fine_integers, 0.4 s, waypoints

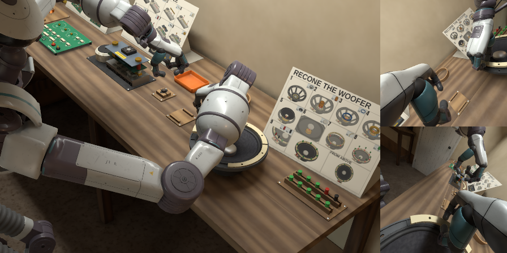R 734 43 131, 0 -1 -100, -36 93 -1, 4, tips 24 39 133, 27 72 135, 9 55 79. L 650 237 208, 0 0 -100, -100 -3 0, 15, tips 24 -33 133, 26 -84 135, 8 -54 93. Base. Camera 215 -1285 1172, 26 75 -60, 95 -30 3
73374,4296,13066,5691,-30846,106,356,2403,3938,13282,2720,7183,13536,887,5485,7880,65048,23717,20752,22549,-21844,-37,1548,2412,-3313,13314,2583,-8357,13547,828,-5445,9261,0,0,0

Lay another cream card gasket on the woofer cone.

73353,4341,12088,5645,-30892,69,0,2503,4368,13067,2811,6640,13290,888,5486,7870,65011,23624,20802,22550,-21850,-29,1562,2405,-3307,13305,2581,-8373,13554,828,-5445,9293,15,-15,-4
